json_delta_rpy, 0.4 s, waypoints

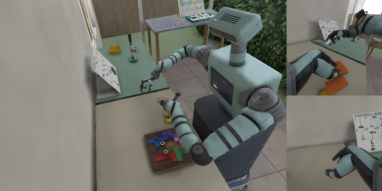R 449 -301 131, 33 69 -64, 90 -43 0, 20, tips 13 17 105, 13 62 105, 5 36 63. L 343 -197 101, -49 -63 -61, -78 62 -1, 3, tips 13 -29 104, 13 -50 105, 6 -38 53. Base. Camera 606 590 848, -12 -76 -64, -97 23 -10

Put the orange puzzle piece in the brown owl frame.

{"right": {"position": {"x": 0.1, "y": -0.5, "z": -0.2}, "rotation": {"roll": -0.1, "pitch": 0.0, "yaw": 0.0}, "thumb": {"thumb_x": 0.1, "thumb_y": -0.4, "thumb_z": -0.4}, "index": {"index_x": 0.4, "index_y": 0.1, "index_z": 0.0}, "middle": {"middle_x": 0.0, "middle_y": 0.1, "middle_z": -0.2}}, "left": {"position": {"x": 25.9, "y": 147.3, "z": -0.3}, "rotation": {"roll": -0.3, "pitch": 0.6, "yaw": 15.2}, "grip": 0.00, "thumb": {"thumb_x": 1.0, "thumb_y": -9.7, "thumb_z": -2.7}, "index": {"index_x": 1.8, "index_y": 8.0, "index_z": -2.2}, "middle": {"middle_x": 0.0, "middle_y": 0.0, "middle_z": -0.1}}}
